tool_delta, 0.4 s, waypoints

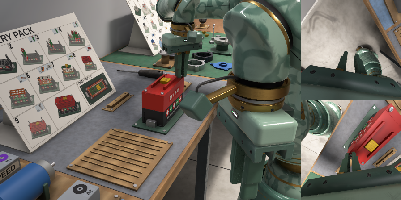R 91 355 951, 0 100 1, -91 0 -42, 8. L 124 291 360, 0 100 0, -19 0 98, 21. Base. Camera 467, 0 42 91, 100 0 0

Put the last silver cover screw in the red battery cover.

R500500500500500589515 L500500500 B500500500
